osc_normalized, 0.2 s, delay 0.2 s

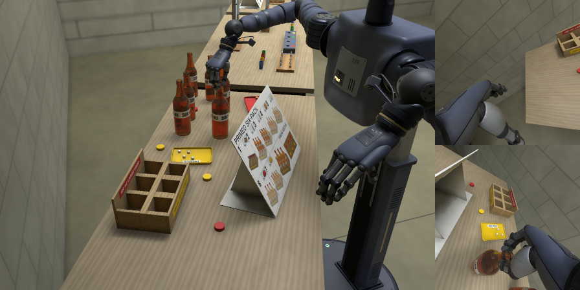R 354 -465 236, 0 0 -100, 87 50 0, 17, tips 16 28 124, 23 59 125, 7 61 126, -10 40 62, -21 40 56. L 403 412 400, 0 0 -100, -100 0 0, 96, tips 15 12 123, 21 -106 124, 4 -106 125, -13 -107 122, -28 -104 102. Base. Camera 848 918 903, -27 -79 -54, -94 34 -2

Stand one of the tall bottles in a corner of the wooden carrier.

[0.030, 0.024, 0.068, 0.000, 0.000, 0.000, 0.96, 0.003, 0.018, -0.007, 0.000, -0.008, -0.001, -0.001, -0.008, -0.008, 0.000, 0.006, -0.011, -0.002, 0.008, -0.013, 0.000, 0.000, 0.000, 0.000, 0.000, 0.000, -1.00, 0.000, 0.000, 0.000, 0.000, 0.000, 0.000, 0.000, 0.000, 0.000, 0.000, 0.000, 0.000, 0.000, 0.000, 0.000, 0.000, 0.000, 0.000]
